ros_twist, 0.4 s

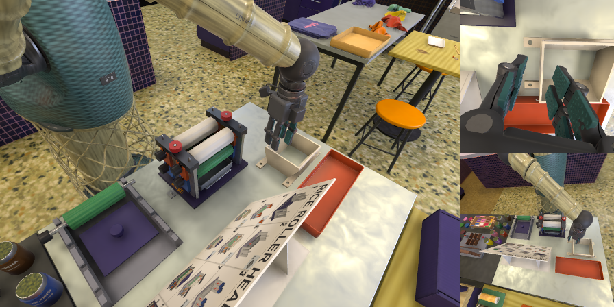R 807 82 986, 2 1 -100, 46 89 2, 38. Base. Camera 914 -418 1432, -32 60 -73, 86 51 5

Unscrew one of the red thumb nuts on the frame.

twist: {linear: {x: -0.089, y: -0.021, z: 0.117}, angular: {x: 0.00, y: 0.02, z: -0.72}}
gripper: {position: 0.038}
cmd_vel: {linear: {x: 0.000, y: 0.000}, angular: {z: 0.000}}
